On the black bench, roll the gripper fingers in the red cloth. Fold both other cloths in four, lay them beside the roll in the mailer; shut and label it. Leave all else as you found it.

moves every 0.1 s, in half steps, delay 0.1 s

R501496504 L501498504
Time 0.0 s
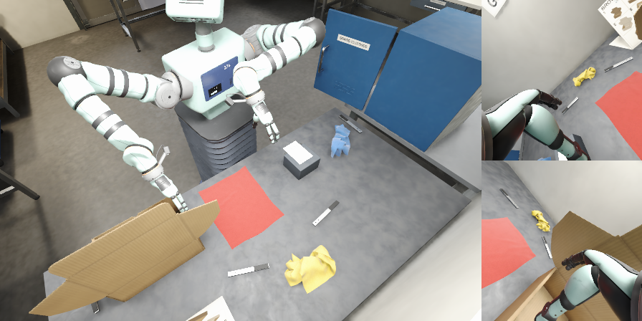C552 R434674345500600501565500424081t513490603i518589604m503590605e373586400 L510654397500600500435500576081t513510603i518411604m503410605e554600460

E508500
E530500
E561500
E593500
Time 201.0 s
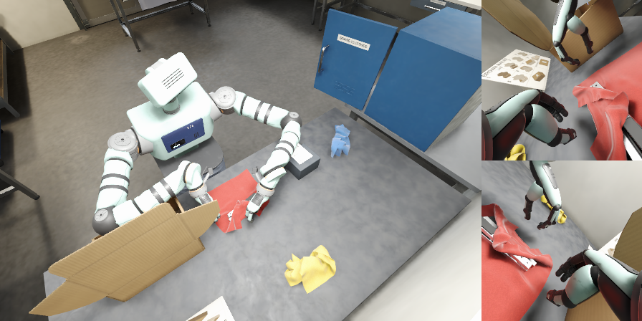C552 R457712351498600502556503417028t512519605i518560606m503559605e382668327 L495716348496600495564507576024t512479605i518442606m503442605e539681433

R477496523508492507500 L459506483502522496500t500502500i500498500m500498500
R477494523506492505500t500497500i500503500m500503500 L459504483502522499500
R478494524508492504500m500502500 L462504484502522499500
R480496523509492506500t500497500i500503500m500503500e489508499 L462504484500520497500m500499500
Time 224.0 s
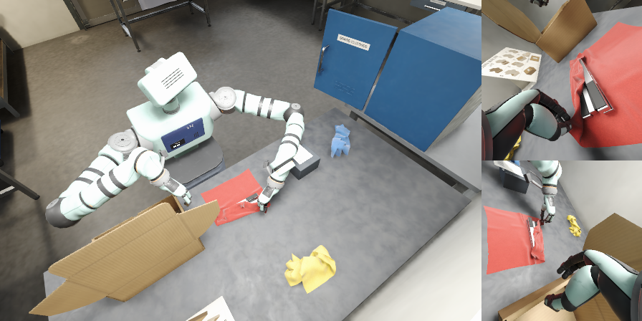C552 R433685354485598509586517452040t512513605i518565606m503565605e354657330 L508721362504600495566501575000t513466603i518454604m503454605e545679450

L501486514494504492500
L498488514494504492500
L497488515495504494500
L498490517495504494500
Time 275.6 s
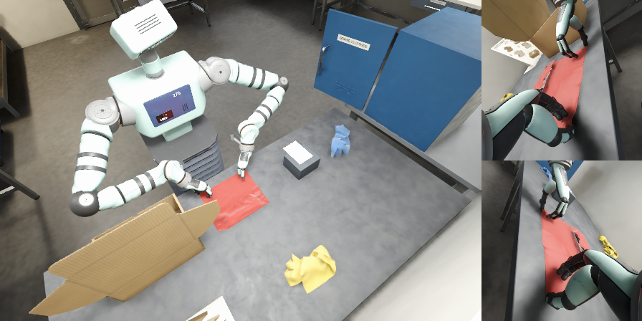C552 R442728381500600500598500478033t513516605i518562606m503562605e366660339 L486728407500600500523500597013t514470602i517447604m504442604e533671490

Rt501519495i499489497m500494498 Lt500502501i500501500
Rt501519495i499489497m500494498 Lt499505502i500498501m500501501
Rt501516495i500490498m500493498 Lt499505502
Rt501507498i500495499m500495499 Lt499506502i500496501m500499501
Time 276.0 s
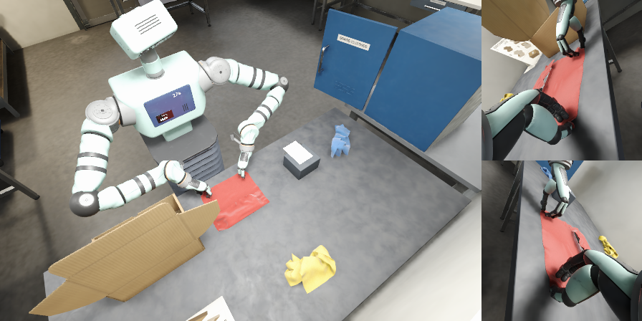C552 R442728381500600500598500478008t514533601i517552603m503557604e366660339 L486728407500600500523500597010t513470602i517449604m504445604e533671490

Rt500498502i500500501m500498501 Lt500508502i500494501m500497501
Rt499494503i500502501 Lt500508501i500494501m500496501
Rt499493503i500502501 Lt500508501i500494501
Ri500502501m500500501 Lt500507501m500497501
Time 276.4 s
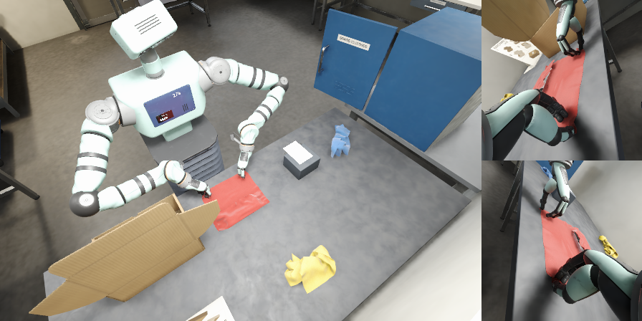C552 R442728381500600500598500478006t514533602i517551603m503553604e366660339 L486727408500600500523500597020t513476604i517444605m504443605e533671490

Rt500496501i500502501 Lt500504501i501498501m500499501
Rt500495501i500503501m500502501 Lt500500501i500498501m500499501
Rt500492502i500505501m500503501 Lt500494499i500502500m500501500
Rm500504501 Lt501489498i500505499m500503499
Rt499493501i501505501m500504501
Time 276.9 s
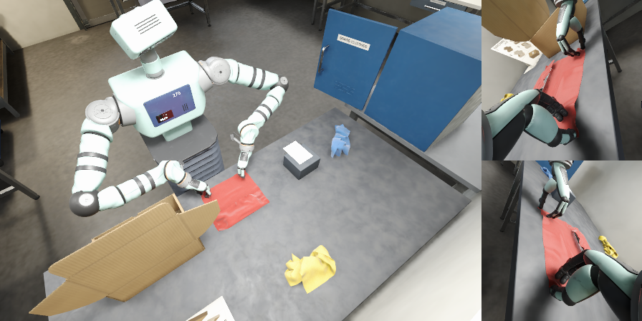C552 R442728381500600500598500478015t513526604i517554604m503554605e366660339 L486727408500600500523500597022t513477604i518443605m504442605e533671490

Lt500495499
Rt499494501i501503501m500503501 Lt499500500i500501500m500501500
Rt500502500i500501500m500500501 Lt500499500i500501500m500501500
Rt501508499i500497500m500498500
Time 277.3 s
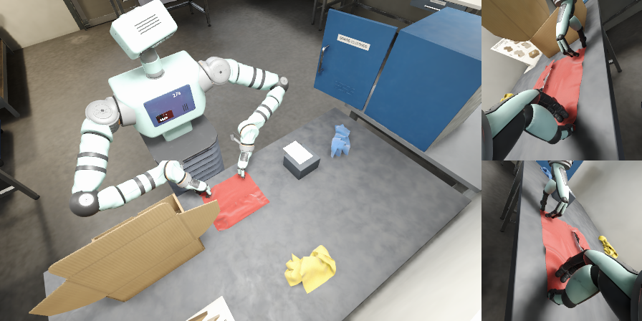C552 R442728381500600500598500478023t512522604i518557605m503557605e366660339 L486728407500600500523500597012t513470603i518447604m504445604e533671490

Rt501514497i499493498m500496499 Lt500499500
Rt501514496i499492498m500496498 Lt500501500i500499500
Rt501515495i499490497m500494498 Lt500498499i500501500m500502500
Rt501509497i500494498m500496499 Lt500493498i500504499m500504500
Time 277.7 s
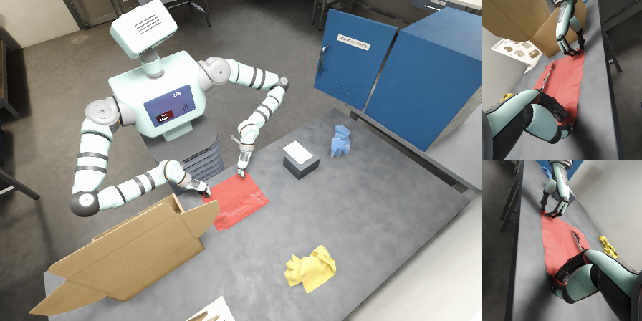C552 R442728381500600500598500478002t514536601i517549603m503552604e366660339 L486728407500600500523500597011t513470603i518448604m504445604e533671490

Rt501506498i500495499 Lt501490496i500506498m500505499
Rt501508497i500493498m500497500 Lt502483493i499511496m500507498
Rt501506498i500494499 Lt502486494i499510497m500506498
Rt500504499i500495499 Lt501490496i499508498
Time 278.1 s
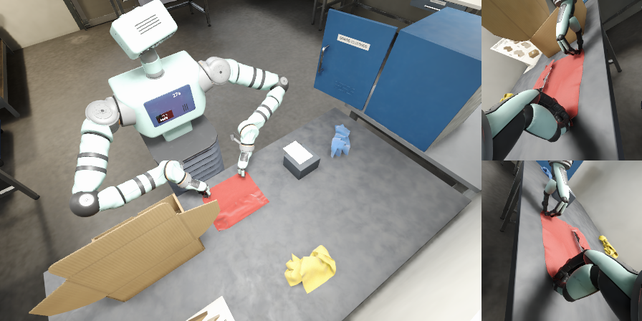C552 R442728381500600500598500478000t514537601i517549604m503548603e366660339 L486728408500600500523500597000t513460600i517452603m504452603e533671490

Rt500501500i500497499m500500501 Lt501495498i500507498m500501500
Rt500499501i500498500 Lt501498500i500504499m500500501
Rt499498501i500499500m500501501 Lt501501501i500502499m500499501
Rt499497502i500501501 Lt500503502i500501500m500498501
Rt500499500i500499500 Lt500504502m500499501
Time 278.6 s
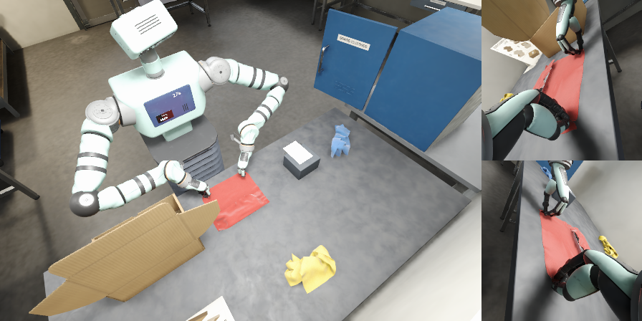C552 R442728381500600500598500478001t513535603i518548604m503548604e366660339 L486728408500600500523500597000t513461601i517453603m504452603e533671490

Rt500501500m500499500 Li500499501
Rt500503499i500498500 Lt501501501
Li501500500
hold
Lt500499499i500501500
Ri500498499
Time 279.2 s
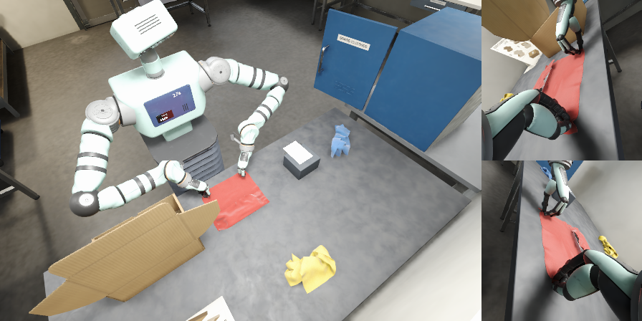C552 R442728381500600500598500478000t513535603i518547604m503548604e366660339 L486728408500600500523500597000t513464602i517454604m504452604e533671490

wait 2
R498492501 L499492498
R500484500 L499484498
R503478498 L499480498t500499500
R502478499 L500478497m500501500
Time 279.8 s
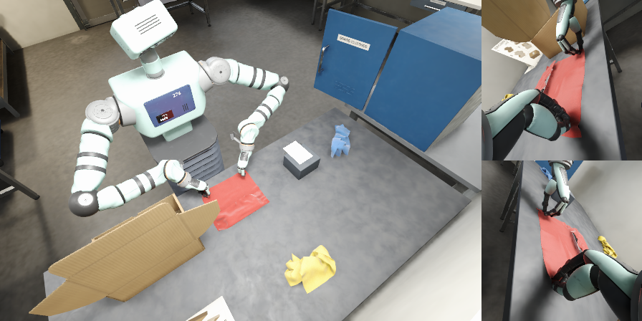C552 R442726380500600500598500478000t513535603i518547604m503548604e366659339 L486726407500600500523500597000t513464602i517453604m504451604e533670490

R502480499 L500478497t500505502i500498501m500500501
R502480499 L500480497t500502502i500501501m500503501
R500478497 L498480497m500503501
R500480497 L498480497t500499501i500504500m500504500
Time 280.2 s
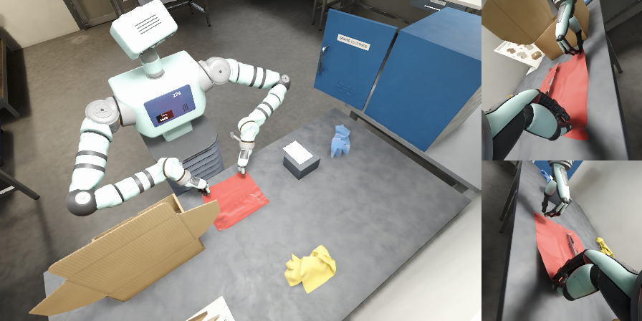C552 R443721380500600500598500478000t513536603i518547604m503548604e367655338 L487721406500600500523500597000t513466604i517453605m504453605e535667488

R500488500 L499486498t500497500i500504500m500505500
Lt500499500m500501500
Lt501496499i500503499m500501499
Lt501493498i500505498m500502499
Lt501494498i500503498m500502499
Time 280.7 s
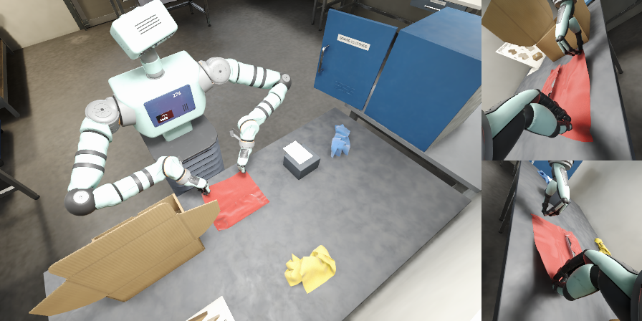C552 R443720380500600500598500478000t513536603i518547604m503548604e367654337 L487720406500600500523500597000t513464604i518456605m504457605e535667488

Lt500496499i500502499m500501500
hold
L496498501t500499500i500501500m500499500
L496500501t500501500i500499500m500498500
L496500501t500508500i500494500m500493500
L496500501t500503500i500499500m500497500
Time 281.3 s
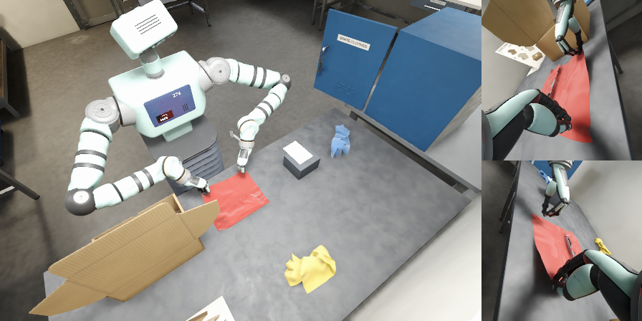C552 R443720380500600500598500478000t513536603i518547604m503548604e367654337 L486720406500600500523500597000t512466604i518454605m504455605e535667488

L496500501497500500500t500508500i500494500m500493500
L496500501t500503500i500498500m500498500
L496500501t500508500i500492500m500493500
L497500500t500502500i500498500m500498500
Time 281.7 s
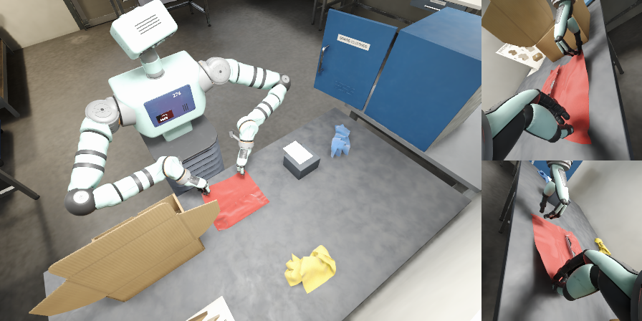C552 R443720380500600500598500478000t513536603i518547604m503548604e367654337 L486721406500600499523501597009t512471604i518450605m504450605e534668488

L497500500t500507500i500493500m500493500
L496500501t500502500i500498500m500498500
L496500501t500507500i500493500m500493500
L496500501498500501500t501502500i500498500m500498500
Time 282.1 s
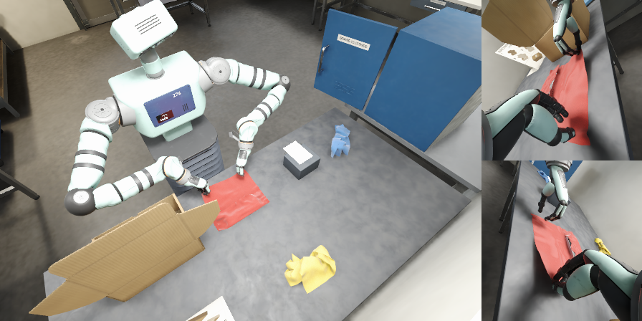C552 R443720380500600500598500478000t513536603i518547604m503548604e367654337 L485721405500600499523501597019t512476604i518445605m504445605e534669488

L496500501t501507500i500494500m500494500
L496500501t500502500i500499500m500499500
L496500501499500498500t500507500i500494500m500494500
L496500501t500502500i500498500m500498500
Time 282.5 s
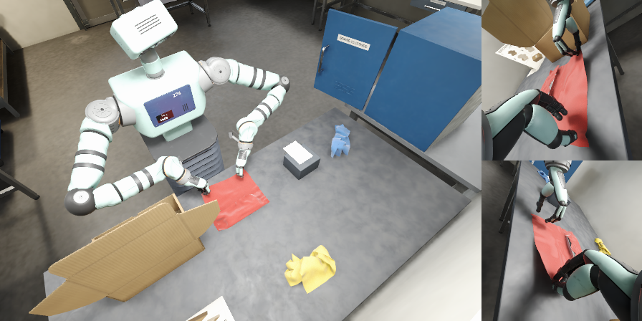C552 R443720380500600500598500478000t513536603i518547604m503548604e367654337 L485722405499600498523502597029t513481604i518440605m504440605e534670488

L494500499t500506500i500494500m500494500
L496502501
L498510501
L498518501
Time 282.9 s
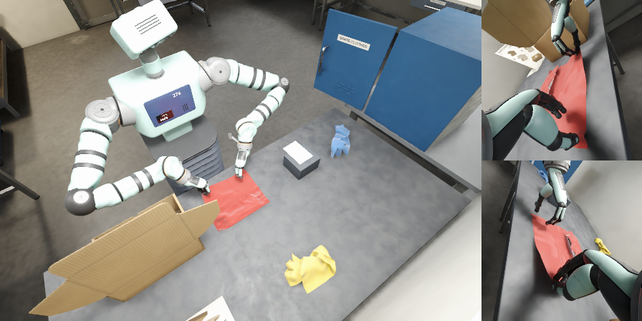C552 R443720380500600500598500478000t513536603i518547604m503548604e367654337 L484724405500600498523502597040t513487604i518434605m503434605e533671488

L498518501
L498514501
L498510501
L497506500
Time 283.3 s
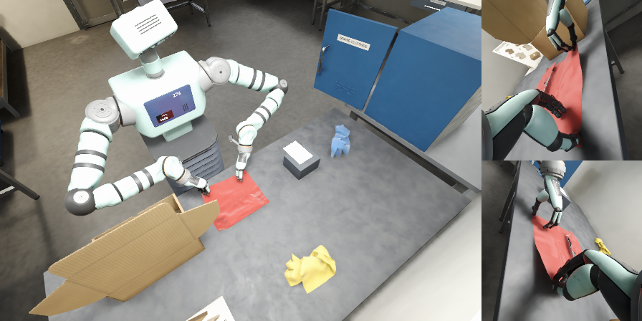C552 R443720380500600500598500478000t513536603i518547604m503548604e367654337 L484727405500600498523502597041t512488604i518434605m503434605e532673489

hold
hold
hold
hold
Lt501498500i500501500m500501500
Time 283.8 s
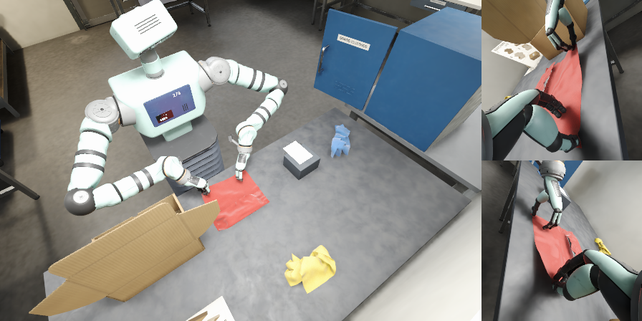C552 R443720380500600500598500478000t513536603i518547604m503548604e367654337 L484727405500600498523501597042t512488604i518434605m503434605e532674488

Lt501494500i500503500
Lt501489499i500506499m500503500
Lt502485498i500508499m500504499
Lt502484497i500508498m500505499
Lt502486497i499508499m500505499
L499500498t500494500i500504500
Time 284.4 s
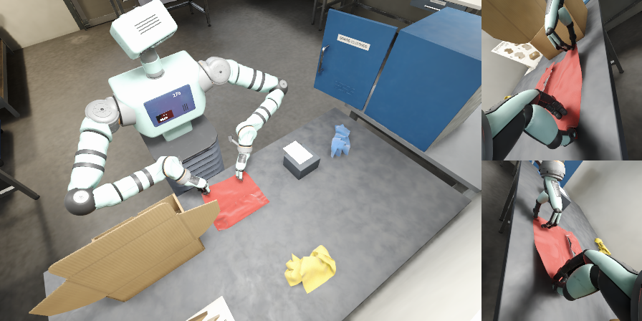C552 R443720380500600500598500478000t513536603i518547604m503548604e367654337 L484728405500600498523502597021t514474602i518442604m504438604e532674488

Lt500501501i500501501m500502501
Lt499504502m500501501
Lm500501501
Lt499506501i500497500m500500501
L498502501t499509502i500495501m500498501
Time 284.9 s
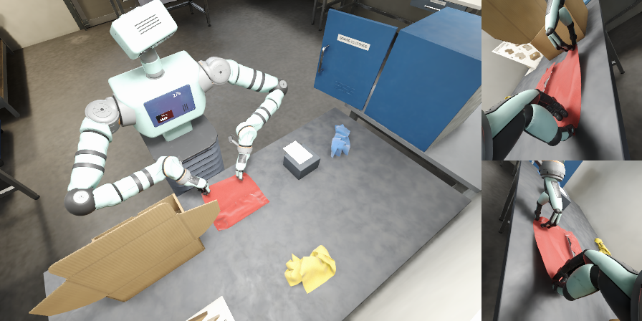C552 R443720380500600500598500478000t513536603i518547604m503548604e367654337 L484728405500600498523502597017t513472603i518445605m504441605e532674488

Lt499510502i500495501
Lt500510502
L500502503t500510501i500497500m500498500
Lt500510501m500498500
